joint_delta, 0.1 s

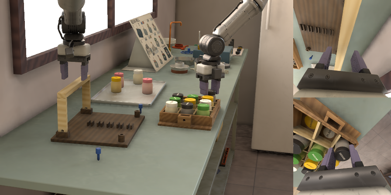R joints -48 15 -39 93 -25 -49 83, -95 -119 79, 0 0 -100, -48 -88 0, 39. L joints -13 54 -45 114 26 -66 -18, 198 310 179, 0 0 -100, 93 36 0, 55. Torso joints 672. Base. Camera -806 1523 539, 50 -83 -27, -85 -52 2

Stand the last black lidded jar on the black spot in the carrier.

R507495501483501509501490 B500500500
